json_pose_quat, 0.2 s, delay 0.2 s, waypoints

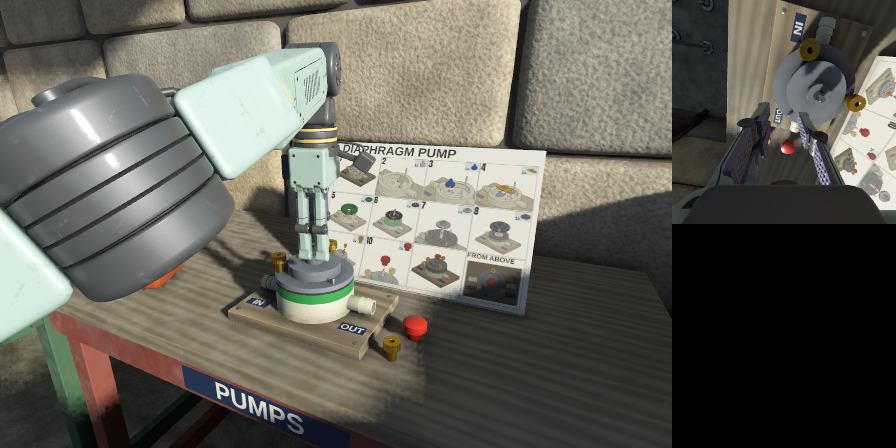R 782 -147 155, 0 0 -100, 97 26 0, 36. Base. Camera 322 -442 372, 82 47 -33, 49 -87 -1
{"arm": {"position": [0.782, -0.147, 0.155], "rotation": [0.000, 0.609, 0.793, -0.002], "gripper": 0.036}, "base": [0.000, 0.000, 0.000]}

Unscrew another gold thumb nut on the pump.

{"arm": {"position": [0.790, -0.073, 0.159], "rotation": [0.001, 0.856, 0.518, -0.001], "gripper": 0.035}}
